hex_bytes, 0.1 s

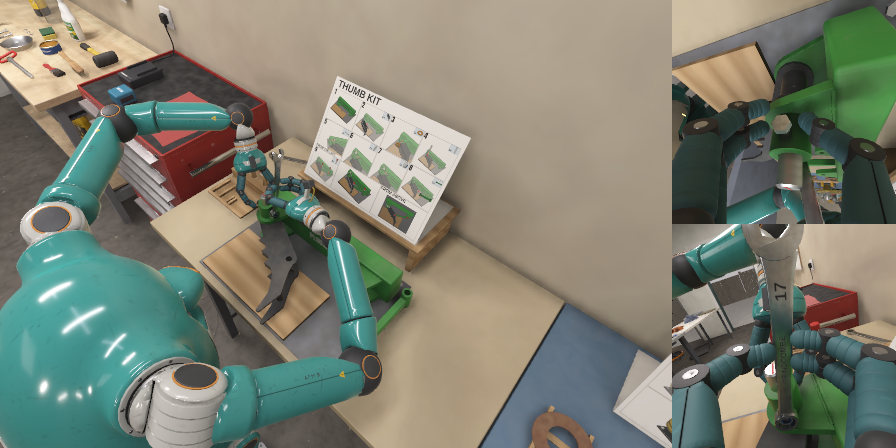R -154 685 732, -67 1 74, 73 23 65, 11, tips 0 -15 130, 12 13 131, -12 13 131. L -217 774 763, 16 88 -45, 90 6 44, 27, tips 0 22 145, 12 -21 147, -12 -22 146. Base. Camera 900, 0 75 66, 100 0 0

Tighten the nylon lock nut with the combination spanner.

7F77AF7FF7E580870FFFF800800800800800800800800800800800800800800800C9F800800800800800800800800800800800800
